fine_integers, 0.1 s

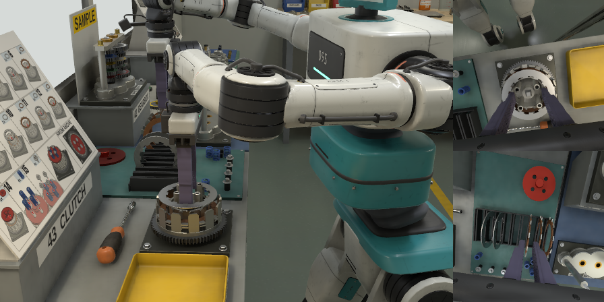R 442 -339 164, 0 -3 -100, -20 -98 3, 17. L 414 27 90, 0 1 -100, 20 98 1, 58. Base. Camera 484 970 549, -14 -92 -37, -99 15 0
44166,-33869,16393,30942,-3156,-10,1740,41406,2720,9017,3188,31234,85,5792,0,0,0

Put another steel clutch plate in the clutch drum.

44169,-33868,15840,30942,-3158,-3,1740,41418,2722,8898,3185,31233,81,6090,0,1,0
